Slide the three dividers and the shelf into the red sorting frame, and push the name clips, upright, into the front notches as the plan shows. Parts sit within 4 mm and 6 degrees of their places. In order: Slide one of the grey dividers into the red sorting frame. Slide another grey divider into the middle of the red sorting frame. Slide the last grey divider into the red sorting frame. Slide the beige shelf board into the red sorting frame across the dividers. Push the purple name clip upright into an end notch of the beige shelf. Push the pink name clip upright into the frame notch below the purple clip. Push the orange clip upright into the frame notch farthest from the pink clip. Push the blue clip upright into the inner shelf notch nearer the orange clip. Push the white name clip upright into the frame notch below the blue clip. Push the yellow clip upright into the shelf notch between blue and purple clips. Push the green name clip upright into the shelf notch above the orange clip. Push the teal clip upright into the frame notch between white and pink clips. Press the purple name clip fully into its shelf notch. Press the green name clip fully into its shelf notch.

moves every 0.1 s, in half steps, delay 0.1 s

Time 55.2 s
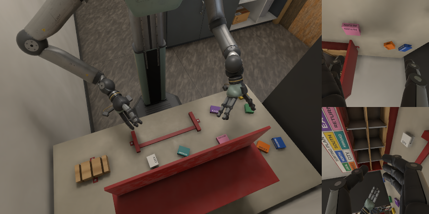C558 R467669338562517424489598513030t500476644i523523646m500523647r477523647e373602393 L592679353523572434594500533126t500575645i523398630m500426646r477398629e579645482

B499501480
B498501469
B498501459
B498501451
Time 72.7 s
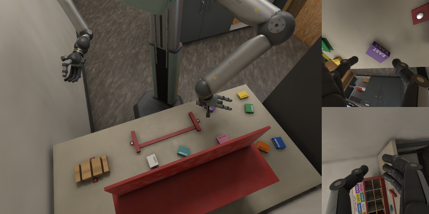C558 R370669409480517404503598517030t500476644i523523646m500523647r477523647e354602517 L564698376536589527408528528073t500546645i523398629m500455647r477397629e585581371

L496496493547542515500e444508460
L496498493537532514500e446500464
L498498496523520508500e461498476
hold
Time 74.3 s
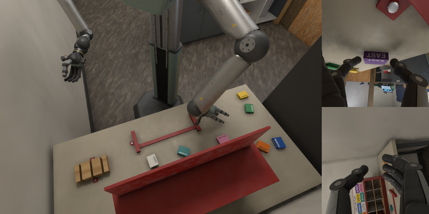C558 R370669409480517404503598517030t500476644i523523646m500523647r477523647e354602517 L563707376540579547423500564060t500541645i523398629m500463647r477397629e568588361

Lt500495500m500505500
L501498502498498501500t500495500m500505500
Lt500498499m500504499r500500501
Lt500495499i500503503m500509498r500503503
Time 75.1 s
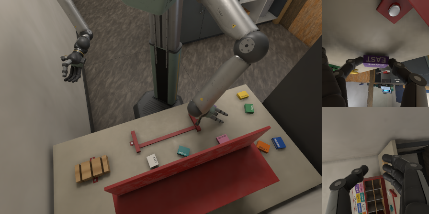C558 R369669408480517404503598517030t500476644i523523646m500523647r477523647e354602517 L563704375539579547423501563051t500536645i523403634m500468647r477405636e571586362

L467436473472468483500i500507505r500504503
L454454462462454477500r500503502
L444474456456444474500e480482484
L439482451454440475500i500504503r500501501e463480475
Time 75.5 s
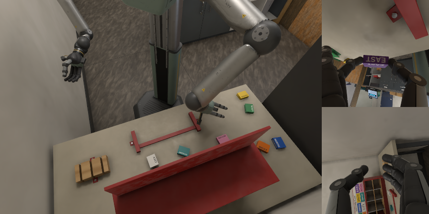C558 R370669409480517404503598517030t500476644i523523646m500523647r477523647e354602517 L555693369538584539410523537051t500536645i523410639m500468647r477410640e572580361

L438482450453438478500i500505503r500501501
L439482451453436480500e470488482
L443482454452436483500i500501500e467486482
L443482454453434485500i500501500e462486480
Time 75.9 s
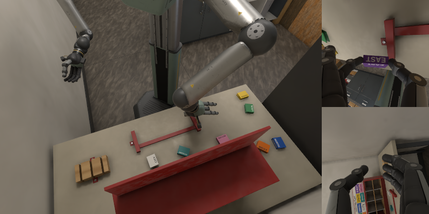C558 R369669408480517404503598517030t500476644i523523646m500523647r477523647e354602517 L541690357536590525411541482051t500536645i523415642m500468647r477411640e565576357

L442482452453434489500i500502501e463488482
L439482451454434491500i500504502e461486483
L438482450453432494500e456490483
L441484450452430497500e460492485
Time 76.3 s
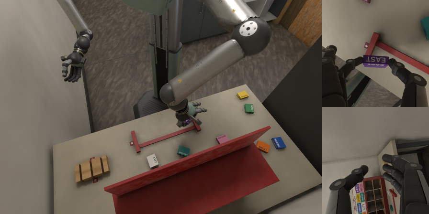C558 R369669409480517404503598517030t500476644i523523646m500523647r477523647e354602517 L528686346535593510436531430051t500536645i523418643m500468647r477412641e557574353

L441482450453430501500i500503501m500515497e457484485
L440482453455430505500e453484485
L439482451455430506500
L442482452456432508500i500502501
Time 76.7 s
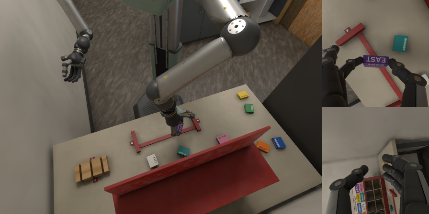C558 R369669409480517404503598517030t500476644i523523646m500523647r477523647e353602517 L515683335532595495481501402051t500536645i523421645m500468647r477412641e548571350

L441482450456432511500e449490490
L443484451458432514500e447486491
L441482450457432517500
L442482452458432519500
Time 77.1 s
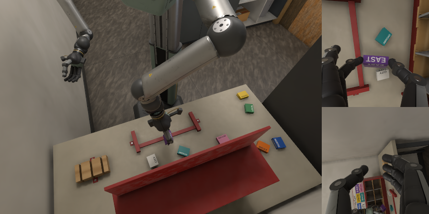C558 R369669409479517404503598517030t500476644i523523646m500523647r477523647e353602517 L503679325529594482527474407051t500536645i523422645m500468647r477412641e540570349

L442482452458432523500
L442484452460434527500e456510499
L442484452459434529500e443498500
L439482451458434532500e441494501
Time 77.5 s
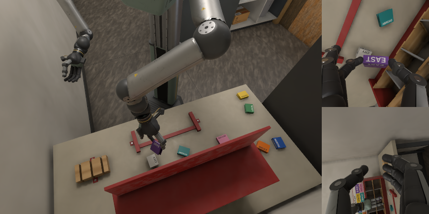C558 R369669409480517404503598517030t500476644i523523646m500523647r477523647e354602517 L488675312526590466576459450051t500536645i523423645m500468647r477412641e527571348

L441482450459438534500
L442482452460440536500
L443484451462440539500
L446484448463442541500
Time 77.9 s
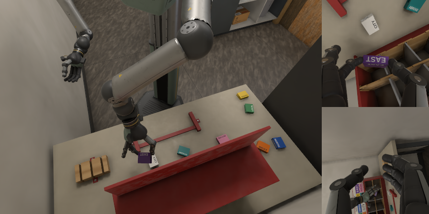C558 R369669409480517404503598517030t500476644i523523646m500523647r477523647e354602517 L476672303524585453596471496051t500536645i523423645m500468647r477412641e520572349

L456486444468450538500
L484494450480472522500
L505498459491490509500
L509500479
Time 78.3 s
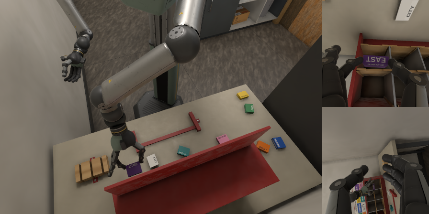C558 R369669409480517404503598517030t500476644i523523646m500523647r477523647e354602517 L467670290522579442594499534051t500536645i523423645m500468647r477412641e513577351

hold
L504498503498500501500
hold
hold
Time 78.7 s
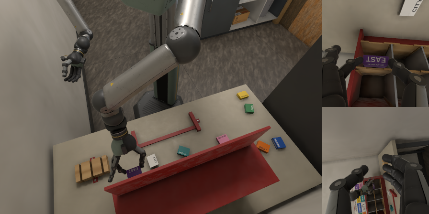C558 R369669409480517404503598517030t500476644i523523646m500523647r477523647e354602517 L468670288521579442594500534051t500536645i523423645m500468647r477412641e514577351

hold
hold
L505498502
hold
hold
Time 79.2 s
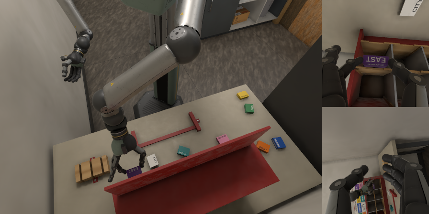C558 R369669409480517404503598517030t500476644i523523646m500523647r477523647e354602517 L468670288521579442594500534051t500536645i523423645m500468647r477412641e514577350

hold
L508496489496508497500
L513492474491514496500
L518494463492510498500
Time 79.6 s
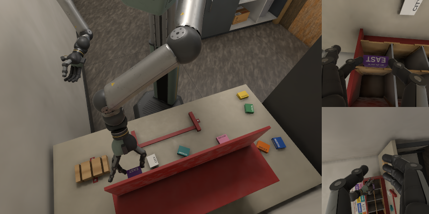C558 R369669409480517404503598517030t500476644i523523646m500523647r477523647e354602517 L468670287520578440595500532051t500536645i523423645m500468647r477412641e515576350

L520496457
L519498460e496496500
L516498471
L512498484
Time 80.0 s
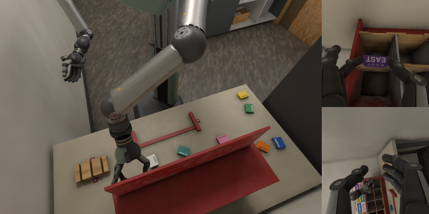C558 R369669409480517404503598517030t500476644i523523646m500523647r477523647e354602517 L472669278519575437596500528051t500536645i523423645m500468647r477412641e517575350

L510498497
L506498499500496500500
L504498495500492500500
L503498496
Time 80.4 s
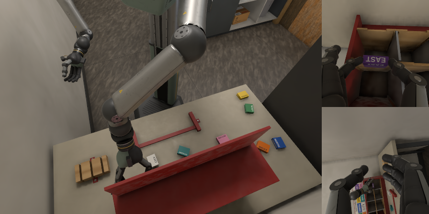C558 R369669409480517404503598517030t500476644i523523646m500523647r477523647e354602517 L473669276520576438596500530051t500536645i523423645m500468647r477412641e516576350

hold
hold
hold
Lt500496500m500508499
L503498501t500501500m500501500
